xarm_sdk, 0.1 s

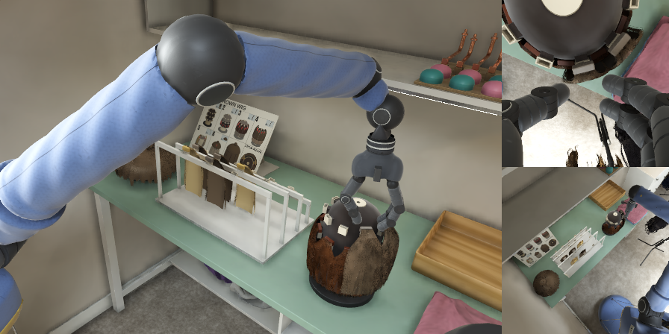R 323 -1014 310, -6 -6 -100, -15 -99 7, 35, tips 0 -29 177, 15 28 178, -15 28 178. Base. Camera -482 -799 850, 88 9 -47, 12 -99 5
arm.set_servo_cartesian([323.3, -1013.9, 309.7, 176.2, 2.9, -8.7])
arm.set_gripper_position(194)
arm.move_thumb(0.0, -29.3, 176.6)
arm.move_index(15.2, 28.0, 178.1)
arm.move_middle(-15.2, 28.0, 178.1)
base.move(0.0, 0.0, 0.0)

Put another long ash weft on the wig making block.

arm.set_servo_cartesian([324.8, -1011.6, 310.2, 176.5, 3.1, -7.7])
arm.set_gripper_position(201)
arm.move_thumb(0.0, -31.4, 176.6)
arm.move_index(15.2, 29.9, 178.1)
arm.move_middle(-15.2, 30.0, 178.1)
